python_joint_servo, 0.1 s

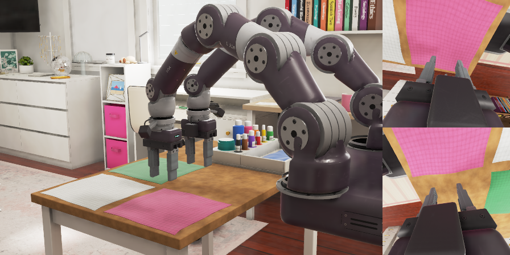R joints -11 40 11 81 0 48 -79, 522 -93 106, -1 0 -100, 100 0 -1, 50. L joints -14 37 18 76 0 48 -75, 521 72 108, 1 -1 -100, -100 -1 -1, 50. Torso joints 589. Base. Camera -260 993 465, 59 -79 -19, -80 -60 -2
right.servo_j([-0.201, 0.706, 0.194, 1.415, 0.002, 0.835, -1.376])
right.gripper.move(0.050)
left.servo_j([-0.252, 0.645, 0.316, 1.332, 0.004, 0.836, -1.314])
left.gripper.move(0.050)
torso.move(0.589)
base.move(0.000, 0.000, 0.000)

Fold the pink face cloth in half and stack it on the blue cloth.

right.servo_j([-0.198, 0.706, 0.195, 1.415, 0.005, 0.835, -1.381])
left.servo_j([-0.254, 0.647, 0.315, 1.329, 0.002, 0.838, -1.310])
base.move(0.001, 0.024, 0.000)
